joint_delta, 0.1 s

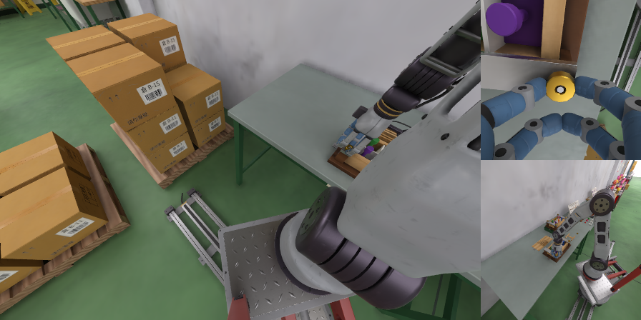R joints 48 12 136 14 32 168, 555 -247 96, 9 8 -99, -67 74 0, 21, tips 18 -18 146, 18 19 146, -18 6 142, -18 -5 141. Torso joints 381. Base. Camera 292 175 519, 54 -12 -83, -21 -98 0

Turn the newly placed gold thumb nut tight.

R500499499499503494485t500508498i499489497m500495498r500504498
